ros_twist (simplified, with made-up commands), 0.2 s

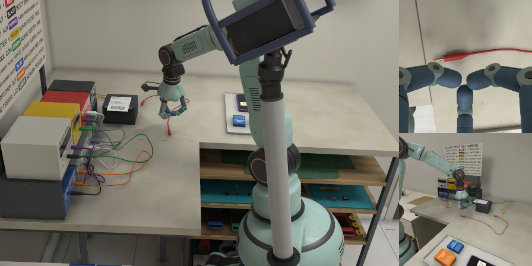R 379 -205 921, 8 -13 -99, -17 -98 12, 7, tips 0 -13 130, 9 5 128, -9 5 129. Base. Camera -117 1117 1683, 24 -83 -51, -95 -31 6

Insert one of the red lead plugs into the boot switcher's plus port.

twist: {linear: {x: 0.018, y: -0.034, z: 0.001}, angular: {x: 0.84, y: 0.48, z: 0.89}}
gripper: {position: 0.020}
thumb: {thumb_x: 0.000, thumb_y: 0.000, thumb_z: 0.000}
index: {index_x: 0.000, index_y: 0.000, index_z: 0.000}
middle: {middle_x: 0.000, middle_y: 0.000, middle_z: 0.000}
cmd_vel: {linear: {x: 0.000, y: 0.000}, angular: {z: 0.00}}
